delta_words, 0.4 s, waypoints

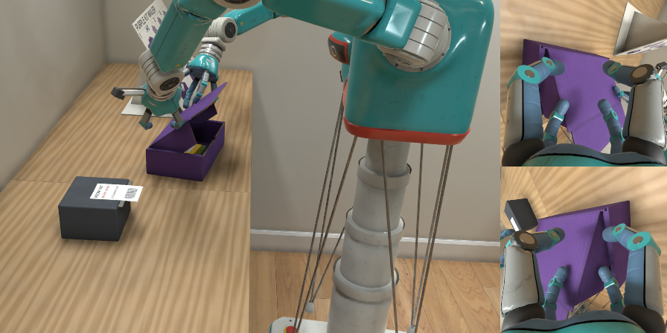R -122 520 1395, -30 73 -61, 87 47 14, 62, tips 0 -37 123, 38 0 123, 0 38 123, -38 0 123. L -172 479 1204, -11 70 71, -78 -50 37, 62, tips 0 38 123, 38 0 123, 0 -37 123, -36 0 123. Base. Camera 1433, 3 45 89, 100 -6 0

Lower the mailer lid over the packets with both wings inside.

R right 0t500499500i500500500m500500500r499500500 L left 2 up 35 away 54 tipaway 1 ccw 21 tipright 5 open 1t500499500i500500500m500499500r499500500 B500500500
